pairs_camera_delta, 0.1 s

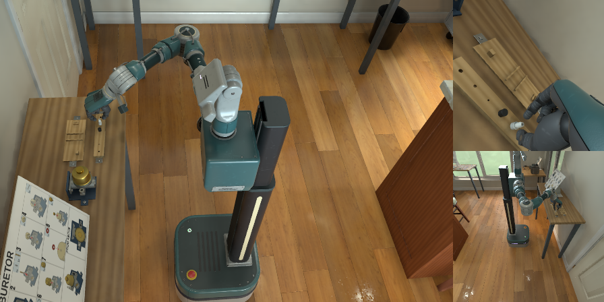R -474 -124 1622, -14 45 88, -95 18 -24, 8, tips 15 30 124, 15 63 126, 6 44 74, -10 40 66, -21 39 60. Base. Camera 2193, 9 -58 -81

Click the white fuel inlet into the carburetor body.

position x=-1 y=+7 z=+9 rotation rx=-0.1 ry=+0.4 rz=+0.3 grip=+1 thumb thumb_x=+0 thumb_y=-1 thumb_z=+1 index index_x=+0 index_y=+0 index_z=-1 middle middle_x=+0 middle_y=+0 middle_z=+0 ring ring_x=+0 ring_y=+0 ring_z=+0 little little_x=+0 little_y=+0 little_z=+0 | base forward=+0 left=+0 turn_left=+0.0
